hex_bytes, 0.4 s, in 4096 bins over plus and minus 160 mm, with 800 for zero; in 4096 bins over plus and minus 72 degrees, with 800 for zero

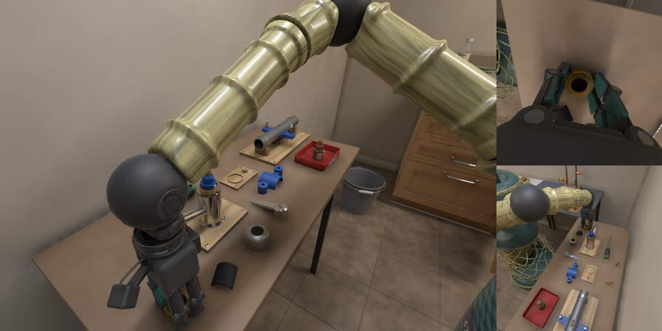R -115 400 224, 0 100 1, -74 -1 67, 45. Camera 1199, 0 52 86, 100 0 0

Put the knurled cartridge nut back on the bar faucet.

7EA8145AF8037FF7E7AF7
